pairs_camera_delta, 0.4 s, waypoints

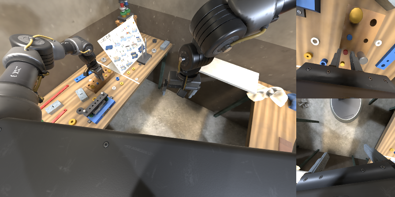R 133 -22 470, 0 48 88, -99 -10 6, 110. L -379 -164 816, 0 48 88, -85 -47 26, 28. Base. Camera 699, 0 -48 -88

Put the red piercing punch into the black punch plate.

R: position x=+1 y=+0 z=+0 | L: position x=+1 y=+3 z=+5 rotation rx=+0.1 ry=+0.0 rz=+0.2 | base forward=+0 left=+0 turn_left=+0.0
